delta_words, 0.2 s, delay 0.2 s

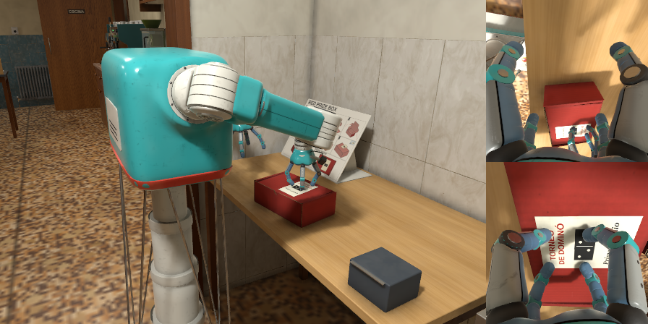R 201 511 1220, 2 100 2, -99 2 15, 53, tips 0 -33 123, 33 0 123, 0 33 123, -33 0 123. L 7 441 1392, 16 99 1, 16 -3 99, 123, tips 0 68 123, 69 0 123, 0 -68 123, -69 0 123. Base. Camera 607, 0 34 94, 100 1 0

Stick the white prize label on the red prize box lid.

R right 6 up 52 near 11 tipaway 1 open 38t500481500i517500500m500518500r483500500 L right 1 open 1t500501500i500500500m500500501r500500500 B500500500
